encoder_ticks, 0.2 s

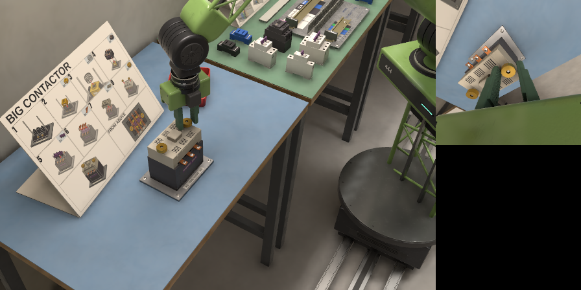R joints -7 40 93 0 47 82, 900 96 126, 0 0 -100, -97 -25 0, 32. Torso joints 629. Base. Camera 1154 1017 1024, -24 -66 -71, -94 34 1
1973,2502,3110,2047,2579,2982,32,629,0,0,2048

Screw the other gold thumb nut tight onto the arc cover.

1974,2502,3110,2047,2578,2748,32,629,0,0,2048
